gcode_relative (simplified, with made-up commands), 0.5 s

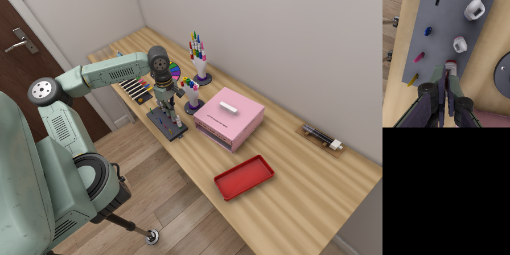R 572 222 874, -8 -3 -100, 95 31 -9, 2. Base. Camera 359 -337 1495, 28 55 -79, 78 -61 -15

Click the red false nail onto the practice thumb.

G91 G1 X0.0 Y0.0 Z0.0 A0.1 B-0.1 C0.0 S24.0
